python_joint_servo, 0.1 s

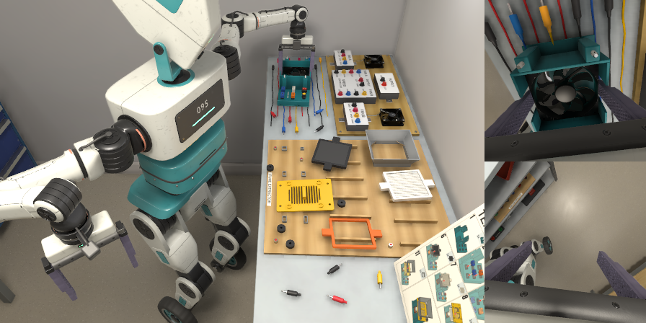R joints 82 112 -54 125 -70 111 -139, 220 -470 229, 0 0 -100, -40 -92 0, 128. L joints 98 125 -99 67 97 -92 -123, 55 721 45, 9 -19 -98, 91 42 0, 119. Torso joints 372. Base. Camera 764 -647 993, -44 57 -69, 83 56 -6
right.servo_j([1.434, 1.960, -0.942, 2.176, -1.221, 1.945, -2.432])
right.gripper.move(0.128)
left.servo_j([1.706, 2.180, -1.730, 1.163, 1.695, -1.612, -2.145])
left.gripper.move(0.119)
torso.move(0.372)
base.move(0.000, 0.000, 0.000)

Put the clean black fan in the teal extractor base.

right.servo_j([1.433, 1.959, -0.940, 2.178, -1.220, 1.947, -2.429])
left.servo_j([1.716, 2.177, -1.752, 1.155, 1.696, -1.599, -2.150])
left.gripper.move(0.109)
